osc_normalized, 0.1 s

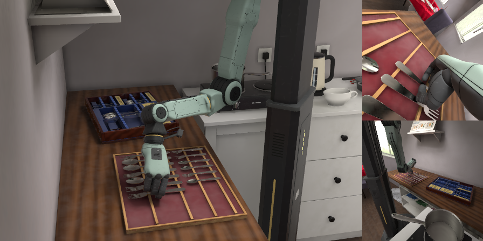R 172 505 16, 17 7 -98, -66 75 -6, 5, tips 22 39 128, 24 74 130, 8 53 89, -13 48 80. Base. Camera -508 1581 813, 44 -81 -39, -88 -48 0

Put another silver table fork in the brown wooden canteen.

[0.000, 0.003, -0.008, 0.000, 0.000, 0.000, 0.98, 0.000, 0.014, -0.005, 0.000, -0.010, -0.003, 0.001, 0.000, -0.013, 0.000, 0.001, -0.013, 0.000, 0.000, 0.000]
